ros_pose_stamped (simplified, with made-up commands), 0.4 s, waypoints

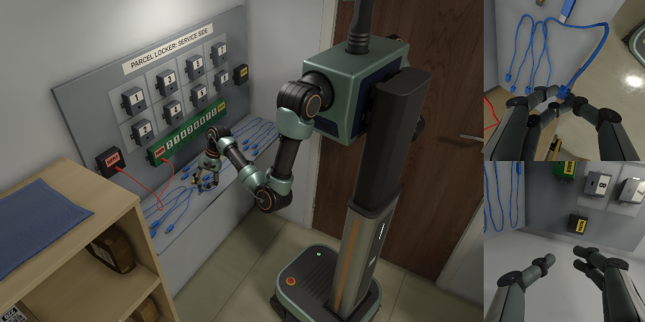R 486 -244 1087, 99 8 -14, 11 27 96, 26, tips 0 -22 145, 12 21 147, -12 21 147. L 401 389 936, 9 38 -92, -76 -58 -31, 0, tips 0 9 143, 12 -15 147, -12 5 141. Base. Camera -457 916 1849, 59 -51 -62, -68 -73 -5
right_pose: {position: {x: 0.4864, y: -0.2437, z: 1.0871}, orientation: {x: 0.433, y: 0.618, z: 0.420, w: 0.505}}
right_gripper: {position: 0.0263}
right_thumb: {thumb_x: 0.0000, thumb_y: -0.0223, thumb_z: 0.1452}
right_index: {index_x: 0.0115, index_y: 0.0211, index_z: 0.1466}
right_middle: {middle_x: -0.0115, middle_y: 0.0211, middle_z: 0.1466}
left_pose: {position: {x: 0.4014, y: 0.3887, z: 0.9357}, orientation: {x: -0.887, y: 0.417, z: 0.040, w: 0.193}}
left_gripper: {position: 0.0000}
left_thumb: {thumb_x: 0.0000, thumb_y: 0.0088, thumb_z: 0.1432}
left_index: {index_x: 0.0115, index_y: -0.0152, index_z: 0.1468}
left_middle: {middle_x: -0.0115, middle_y: 0.0050, middle_z: 0.1414}
base: {forward: 0.0000, left: 0.0000, turn_left: 0.000}

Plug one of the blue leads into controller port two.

right_pose: {position: {x: 0.4864, y: -0.2436, z: 1.0870}, orientation: {x: 0.433, y: 0.618, z: 0.420, w: 0.504}}
right_gripper: {position: 0.0269}
right_thumb: {thumb_x: 0.0000, thumb_y: -0.0225, thumb_z: 0.1453}
right_index: {index_x: 0.0115, index_y: 0.0214, index_z: 0.1467}
right_middle: {middle_x: -0.0115, middle_y: 0.0214, middle_z: 0.1467}
left_pose: {position: {x: 0.4316, y: 0.3004, z: 0.9674}, orientation: {x: -0.907, y: 0.403, z: -0.070, w: 0.102}}
left_thumb: {thumb_x: 0.0000, thumb_y: -0.0019, thumb_z: 0.1388}
left_index: {index_x: 0.0115, index_y: 0.0037, index_z: 0.1388}
left_middle: {middle_x: -0.0115, middle_y: 0.0062, middle_z: 0.1412}
base: {forward: 0.0001, left: 0.0001, turn_left: 0.000}
